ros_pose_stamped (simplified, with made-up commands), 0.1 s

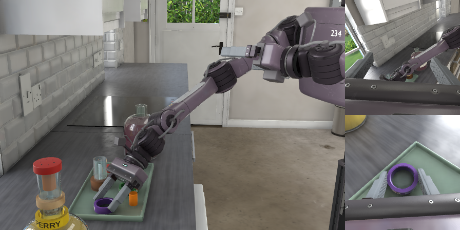R 783 -45 934, 72 33 -61, 41 -91 -1, 56. L 473 95 1322, 34 -94 -7, -89 -30 -34, 110. Camera 943 849 1441, -35 -89 -28, -93 36 1
right_pose: {position: {x: 0.7833, y: -0.0447, z: 0.9340}, orientation: {x: -0.879, y: -0.187, z: -0.429, w: 0.096}}
right_gripper: {position: 0.0565}
left_pose: {position: {x: 0.4731, y: 0.0945, z: 1.3222}, orientation: {x: 0.517, y: -0.518, z: 0.617, w: 0.290}}
left_gripper: {position: 0.1100}

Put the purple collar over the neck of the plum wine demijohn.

right_pose: {position: {x: 0.7825, y: -0.0456, z: 0.9492}, orientation: {x: -0.878, y: -0.184, z: -0.432, w: 0.092}}
right_gripper: {position: 0.0519}
left_pose: {position: {x: 0.4731, y: 0.0944, z: 1.3222}, orientation: {x: 0.517, y: -0.518, z: 0.617, w: 0.289}}
